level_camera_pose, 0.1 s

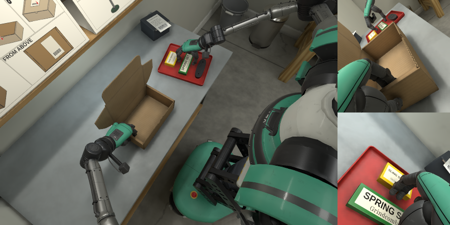R 126 783 667, -1 100 0, -94 -1 35, 58, tips 15 11 124, 24 83 125, 6 83 125, -10 40 66, -21 39 59. L -122 767 251, 9 98 17, -51 19 -84, 5, tips 15 -40 124, 24 -59 125, 6 -60 124, -10 -43 56, -22 -42 50. Base. Camera 814, 4 90 43, 100 -5 0
R532696417499600500406499535058t500500500i500500500m500500500r500500500l500500500 L470692313509598517449519416005t500500500i500500500m500500500r500500500l500500500 B500500500

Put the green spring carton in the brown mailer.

R532700417499600501406499535058m500499500 L470692313509598517450519416000t502485494i498509497m500507497
